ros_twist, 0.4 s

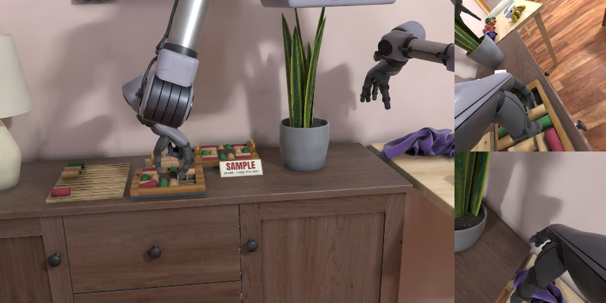R 301 -328 185, 0 2 -100, 100 0 0, 96, tips 15 -12 123, 26 105 124, 5 106 125, -16 106 122, -40 102 103. L 264 305 63, 2 18 -98, 10 98 18, 40, tips 16 -18 124, 23 -72 125, 5 -72 125, -11 -40 63, -27 -38 58. Base. Camera -1003 505 499, 92 -26 -29, -28 -96 -3

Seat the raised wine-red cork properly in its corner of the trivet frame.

right_twist: {linear: {x: 0.000, y: 0.000, z: 0.000}, angular: {x: 0.00, y: 0.00, z: 0.00}}
right_gripper: {position: 0.096}
right_thumb: {thumb_x: 0.000, thumb_y: 0.000, thumb_z: 0.000}
right_index: {index_x: 0.000, index_y: 0.000, index_z: 0.000}
right_middle: {middle_x: 0.000, middle_y: 0.000, middle_z: 0.000}
right_ring: {ring_x: 0.000, ring_y: 0.000, ring_z: 0.000}
right_little: {little_x: 0.000, little_y: 0.000, little_z: 0.000}
left_twist: {linear: {x: 0.002, y: 0.020, z: 0.014}, angular: {x: -0.06, y: -0.06, z: 0.71}}
left_gripper: {position: 0.036}
left_thumb: {thumb_x: 0.000, thumb_y: -0.003, thumb_z: 0.000}
left_index: {index_x: 0.000, index_y: 0.000, index_z: 0.000}
left_middle: {middle_x: 0.000, middle_y: 0.000, middle_z: 0.000}
left_ring: {ring_x: 0.000, ring_y: 0.000, ring_z: 0.000}
left_little: {little_x: 0.000, little_y: 0.000, little_z: 0.000}
cmd_vel: {linear: {x: 0.000, y: 0.000}, angular: {z: 0.000}}
